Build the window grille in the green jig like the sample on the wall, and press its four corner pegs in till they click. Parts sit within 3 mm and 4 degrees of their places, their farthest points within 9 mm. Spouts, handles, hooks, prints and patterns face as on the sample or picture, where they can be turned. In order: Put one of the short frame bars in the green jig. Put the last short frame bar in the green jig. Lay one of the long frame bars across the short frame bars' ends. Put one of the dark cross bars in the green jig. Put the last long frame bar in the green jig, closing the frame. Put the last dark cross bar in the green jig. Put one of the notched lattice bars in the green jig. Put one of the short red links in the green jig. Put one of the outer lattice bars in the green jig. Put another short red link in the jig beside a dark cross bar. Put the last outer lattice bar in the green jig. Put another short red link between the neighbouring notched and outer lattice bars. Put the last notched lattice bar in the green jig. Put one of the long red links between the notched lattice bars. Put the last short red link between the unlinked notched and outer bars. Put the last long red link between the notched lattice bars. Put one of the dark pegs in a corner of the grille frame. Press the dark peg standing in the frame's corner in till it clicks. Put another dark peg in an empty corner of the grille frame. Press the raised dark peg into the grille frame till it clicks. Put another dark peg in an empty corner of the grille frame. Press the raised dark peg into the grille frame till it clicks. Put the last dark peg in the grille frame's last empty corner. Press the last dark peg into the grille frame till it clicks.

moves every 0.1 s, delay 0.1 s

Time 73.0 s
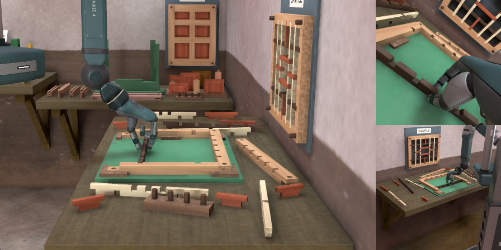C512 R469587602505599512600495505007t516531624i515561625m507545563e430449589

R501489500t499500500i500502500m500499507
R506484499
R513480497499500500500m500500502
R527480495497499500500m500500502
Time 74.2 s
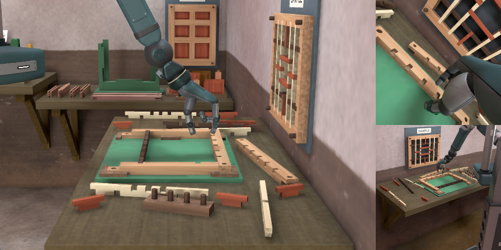C512 R513574595503600497599498514024t515520625i515574625m507544574e432450583

R560507488494495500500
R551510490495495500500
R539512493496496499500
R524512496
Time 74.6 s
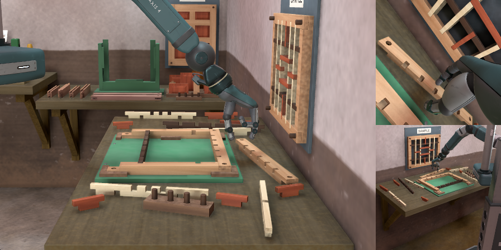C512 R537577591502599489598500521024t515520625i515574625m507544574e441468581

R512510497499499499500
hold
R501502499
R500500500
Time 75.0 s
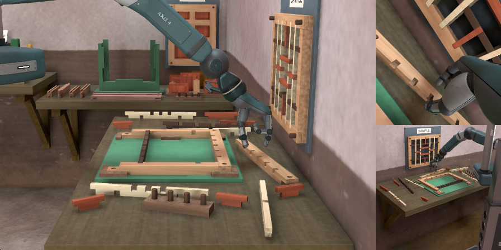C512 R544581589503599487597500524024t515520625i515574625m507544574e444477581

hold
R501501500
R507510501
R513518501
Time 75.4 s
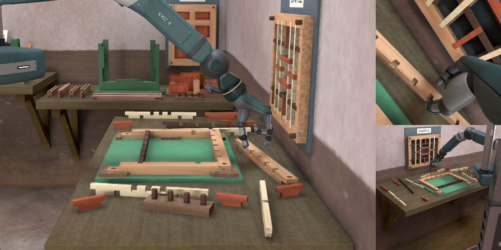C512 R544581589503599487597500524024t515520625i515574625m507544574e444477581

R511520500
R506516500t500507500i500494500
R502509500t500513500i500488500
R501505500i500488500
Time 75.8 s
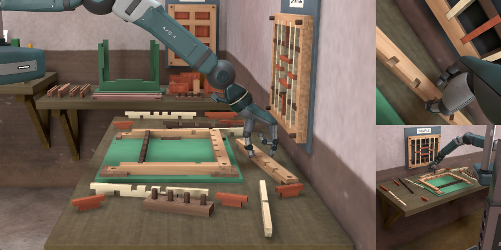C512 R548588590503599487597500524023t515521625i515573625m507544574e445488581

R500502500t500502499i500499499
R500502500t501509497i501492497m500500498
R500502500t502518494i503483494m500500497
R500502500t502521493i503480493m500500497
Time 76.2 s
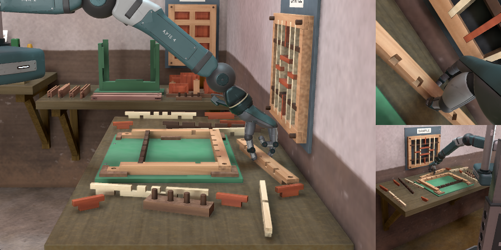C512 R548589590503599487597500524014t515527624i515568625m507544574e446489581

Rt502523493i503478493m500500497
R500500500t502522493m500500497
R500496500m500500497
R499492500m500500497
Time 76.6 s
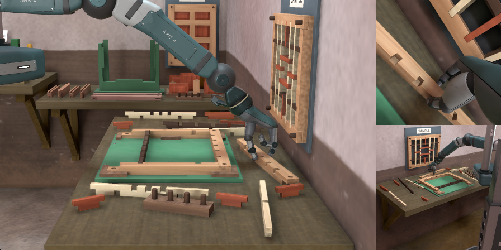C512 R549589590503599487597500524013t515528624i515567625m507544569e445489581

R495484499
R490479499m500500497
R485474499
R483473500m500500497
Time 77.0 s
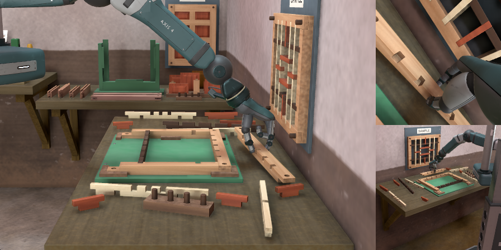C512 R546583589504599487597500524013t515528624i515567625m507544566e445482581

R488482500
R496493500
Rm500501499
hold
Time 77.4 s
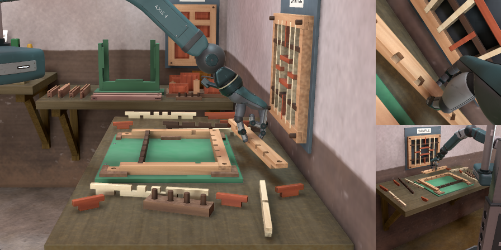C512 R542577590504599487597499524013t515528624i515567625m507544564e442472581

R499498499
R499494499
R499488499
R497479500498498501500
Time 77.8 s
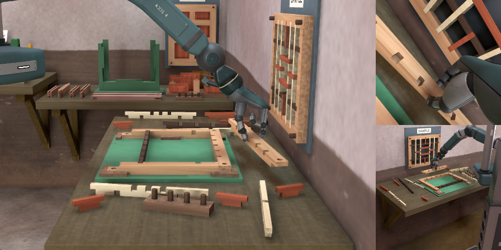C512 R542576589503599487597500524013t515528624i515567625m507545563e442471581

R492472501496495503500
R480471504492489506500
R469472506488482510500
R456476508484473514500
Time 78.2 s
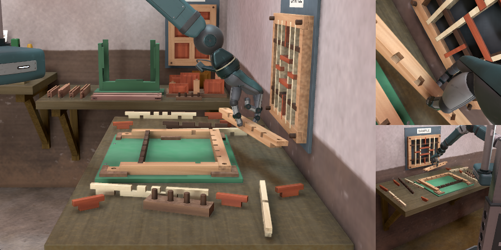C512 R536565590500598480594507534013t515528624i515567625m507545563e439462581

R447480509482467517500
R444483509483463518500
R444484509485461518500
R445485509487460519500
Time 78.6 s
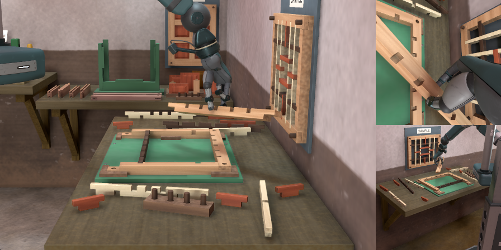C512 R515557592495589455564538567013t515528624i515567625m507545563e431449584

R447485508489460519500
R449486508491460519500
R451486508493459519500
R454487507495459520500
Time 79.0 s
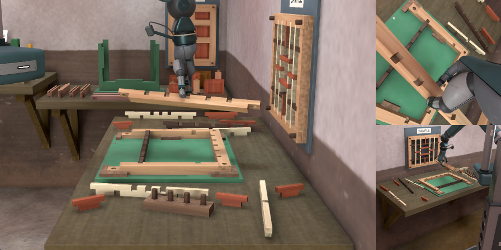C512 R493551595504581441507559581013t515528624i515567625m507545563e424440588

R456488506497459520500
R459489505499459521500
R461490505502460522500
R463494505504461522500
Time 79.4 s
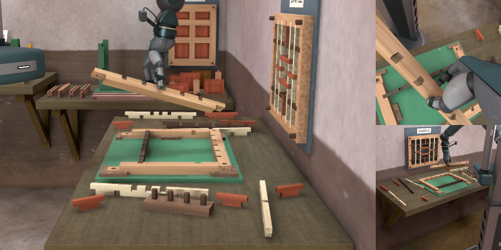C512 R476546597516582445446554564013t515528624i515567625m507545563e418435591

R466498505506461523500
R468505505508462524500
R470513505510464524500
R475520504510470522500
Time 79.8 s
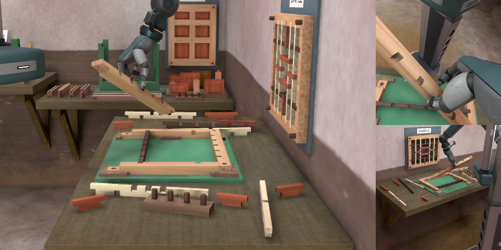C512 R462547600514591462407525526013t515528624i515567625m507545563e418435594

R480523503509476519500
R487520501507484513500
R492515500504491507500
R496507500502497503500
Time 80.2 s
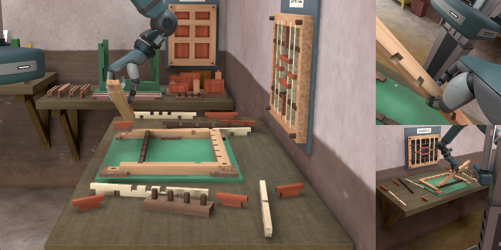C512 R454555601502597476400501497013t514528624i515567625m507545563e423441597

R499502500
R500499500500500500500
hold
R500499499
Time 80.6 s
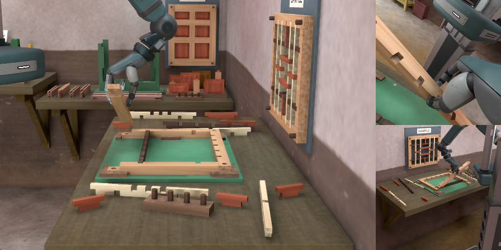C512 R454557602500597477400499495013t514528624i515567625m507545563e424443598

hold
hold
hold
hold
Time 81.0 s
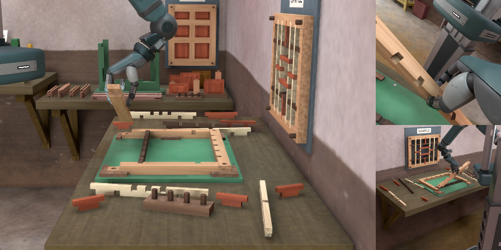C512 R454557601500597477400499496013t514528624i515567625m507545563e424443598

R499508499499501501500
R498516499
R499517499499501501500
R500511500
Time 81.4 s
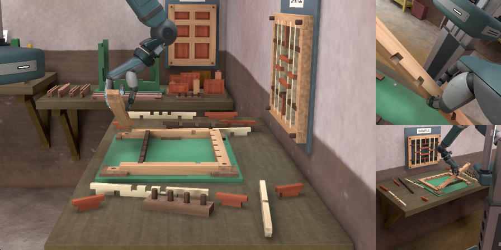C512 R453561601499597476400498497013t514528624i515567625m507545563e425445598

R501506499
R503504499
R503505500
R502507499
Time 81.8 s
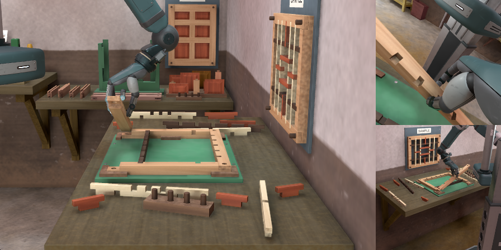C512 R454564601499597475400498497013t514528624i515567625m507545563e427448599

R500515495501500500500
R500524490502500500500
R500529490502501500500
R499529492
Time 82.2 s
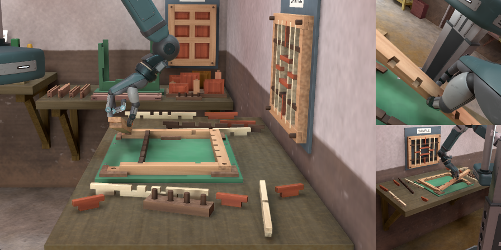C512 R454572599498597477400497497013t514528624i515567625m507545563e430452598

R499528495501500499500
R499526497
R499517498501500500500
hold
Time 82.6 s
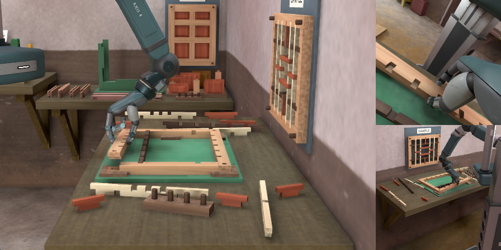C512 R454583597498598479400498498013t514528624i515567625m507545563e435460598

hold
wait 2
R500499501500500500500
hold
hold
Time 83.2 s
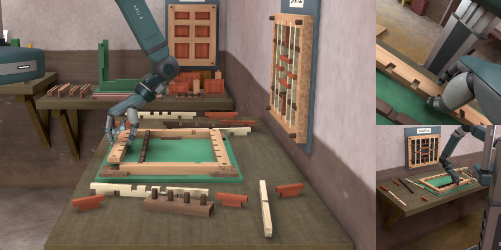C512 R454584597498598479400498498013t514528624i515567625m507545563e435461597

hold
R499501501
R498503500
R498503500499501500500
R499503500
R501502500500500500500
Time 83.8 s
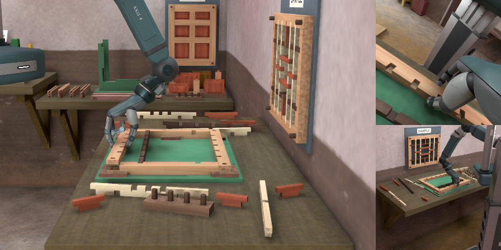C512 R454585597498598478400498498013t514528624i515567625m507545563e435461598

R502502500
R502501499
R502501500
R501502500
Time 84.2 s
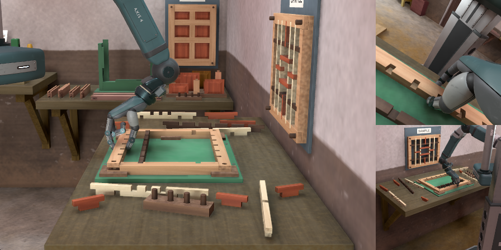C512 R454586596498598479400498498013t514528624i515567625m507545563e436462598

R500503500
R499502500
hold
hold
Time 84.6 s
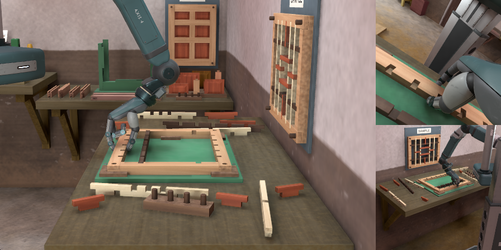C512 R454586596498598479400498498013t514528624i515567625m507545563e436463598

hold
Rt502516495i503483495
R500499500t501506499i501494499
Rt500499500i500501500
R500498500t500497500i500503500
R500496500t500495500i500505500
R500494500t501492500i500507500m500499505
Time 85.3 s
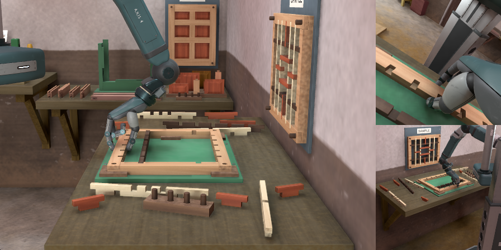C512 R454586596498598479400498498016t514526624i515569625m507545563e436463598

R500492500t501494500i500504500m500498507
R501489501500500499500m499498508
R504483508498501496500m499500506
R510479516497503492500
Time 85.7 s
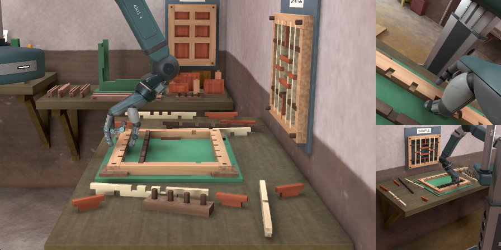C512 R454583597499598479400498498024t515519624i515575625m507543570e435460597

R518480529495507485500
R526482540494511480500t500505500i500495500m500500502
R532485549495515476500
R536488553498518474500i500495500
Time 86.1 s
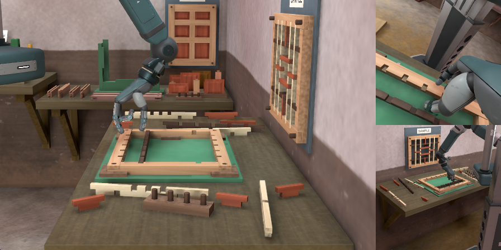C512 R462575608515595471402518507024t515520624i515574625m506543573e429453603

R537491554501521474500t500504500i500495500
R538493554504523475500i500495500
R539496554507525476500t500503500
R540498554510526477500t500501500
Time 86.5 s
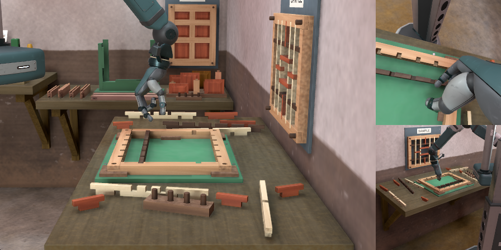C512 R477570630539584463421551533015t515525624i515568625m506543574e425452611

R540501555513527478500t501508499i501491498m500500498
R540503555516527480500t500503499i500495499m500501500
R540506555518528482500t501511497i502488497m500500498
R539508555521527484500t499498501i499504501m500500501
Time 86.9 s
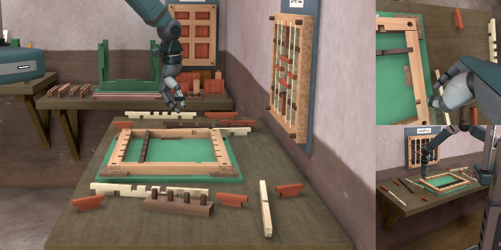C512 R494570653548578460458561568007t516531624i516561624m506543573e425458618

R538511553522526486500m500500501
R535514549523523488500
R528518539520518491500
R520519528515513493500t500499500
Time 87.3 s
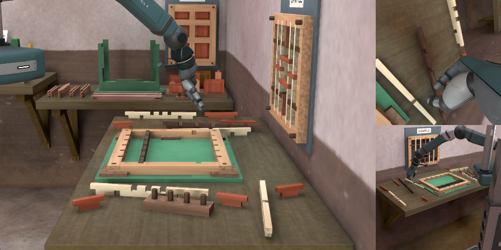C512 R510574675548580465499540591009t515529624i515564625m506544574e427472624

R511517516509507496500i500501500
R505514507504503498500
R501508502
hold
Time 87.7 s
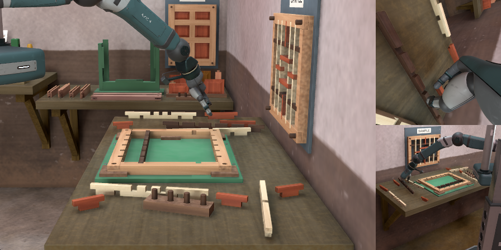C512 R515580684548583471512526596010t515529624i515565625m506544574e428483626

hold
hold
R499510499
R499519499500500499500
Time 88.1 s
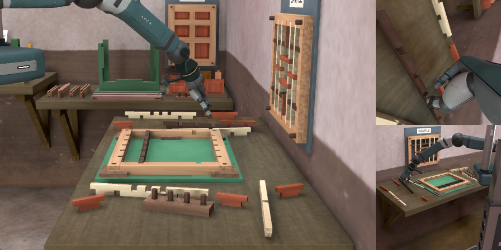C512 R515581684549582471512526596010t515529624i515565625m506544574e428484626

R499521500
R500515500t500505500i500496500
R500510500
R500506500t500505500i500496500
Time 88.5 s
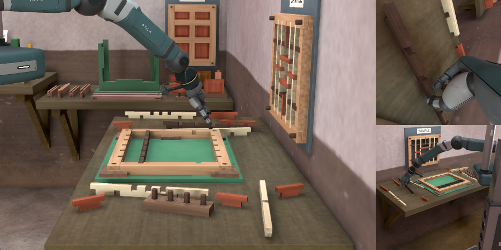C512 R515588684549582471512526596009t515529624i515564625m506544574e429489626

R500503500500500500500t500504500i500495500
Rt500504500
R499501500t501500500i500499500
Rt501506498i501495498m500500499
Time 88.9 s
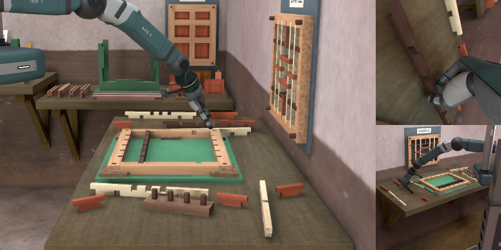C512 R515590684549582472512526596003t515534625i516560626m506544574e429491626

Rt501512496i502489496m500500497
R500498500t502516494i503485494
R500495499m500500497
R500491499m500500497
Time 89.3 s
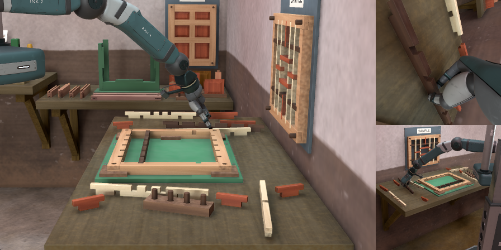C512 R515590684549582472512526596000t515536624i516558625m506544572e429491626

R500485500m500500497
R500480500m500500497
R500475500m500500497
R500474500
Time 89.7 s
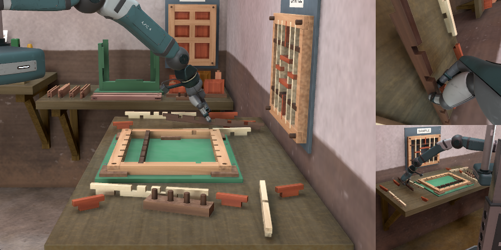C512 R515585684549582472512526596000t515537623i517558625m506544569e429486626

R500482500t502513496m500500497
hold
Rm500500497
hold
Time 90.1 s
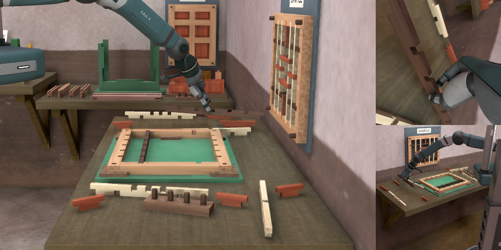C512 R515578684549582472512526596000t515536624i517558625m506544565e428480626

hold
Rm500501499
R500497500
R500492500
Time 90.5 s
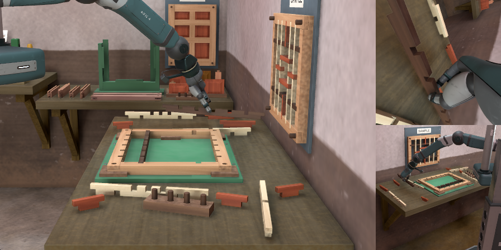C512 R515578684549582472512526596000t515536624i517558625m506544563e428480626

R499484498
R498476495501502500500
R494470486502505502500
R489469475504510504500
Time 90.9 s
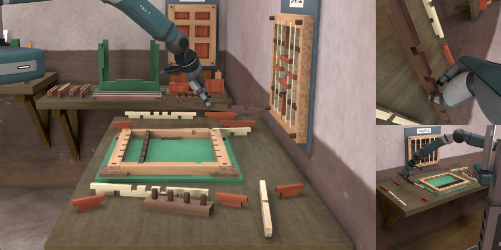C512 R515572683549582472513525596000t515536624i517558625m506545563e427475625

R484470461507516505500
R481472449509521506500
R480475441510524507500
R481477437510527508500
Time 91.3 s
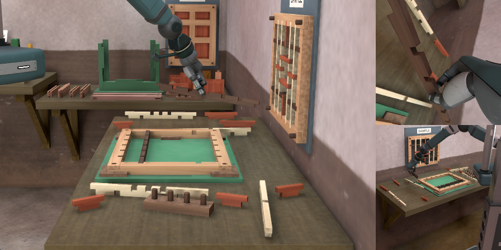C512 R508560669538588470532518593000t515536624i517558625m506545563e423455617

R484478435511529508500
R489479433512530508500
R494482431512532507500
R499485428513534507500t503514496
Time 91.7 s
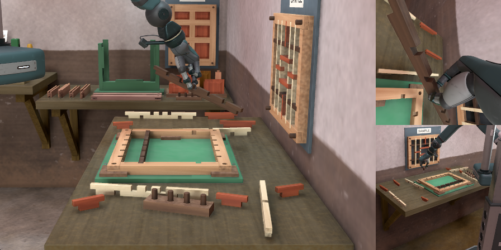C512 R501551643517595475565509576000t515536624i517558625m506545563e417438603

R504490427513535506500
R508496427513536505500
R510501431512534504500
R511506439511529503500
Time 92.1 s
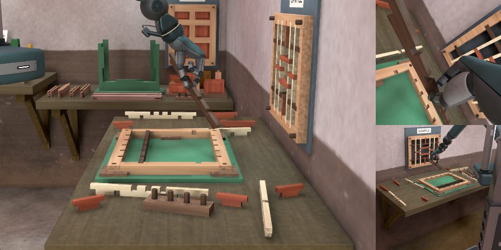C512 R501547615499600490593504537000t516536624i517558625m506545563e415431590

R509508453508522502500
R506508469505514501500
R504505483502507500500
R502502492
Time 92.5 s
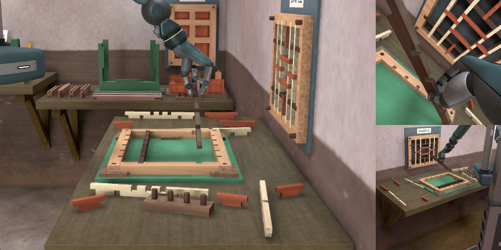C512 R504549597494600504600505506000t516536624i517558625m506545563e417432582

hold
hold
hold
hold
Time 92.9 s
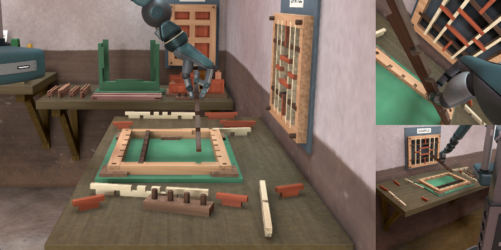C512 R505550595495600505600505504000t516536624i517558625m506545563e418433582

R501506503499498503500
R501512505498497505500
R501515504498498504500
R500514502
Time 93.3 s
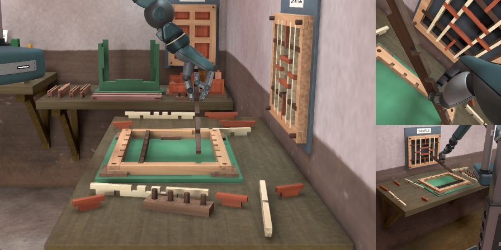C512 R505552596491600503599509506000t516536624i517558625m506545563e420435582

R500511500500500500500
R500508500t503514495
R500507500
R499508502
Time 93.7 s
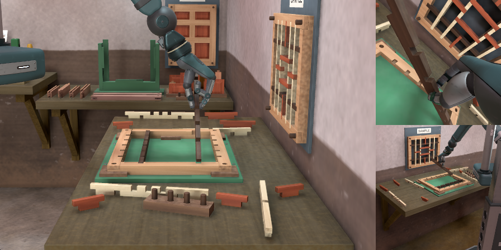C512 R505557597490599503599510507000t516536624i517558625m506545563e423437583

R500515507501501500500
R500523513502501500500
R499528514502502501500
R499528512503502500500
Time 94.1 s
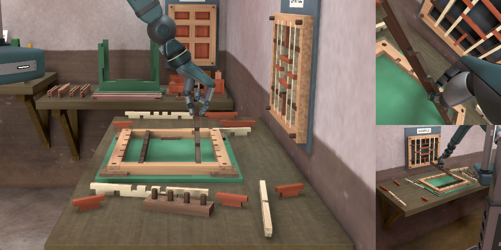C512 R505564599490599504599510506000t516537624i517558625m506545563e426441584

R499528509502502500500
R500528507502502500500
R500528504
R500526502501502499500
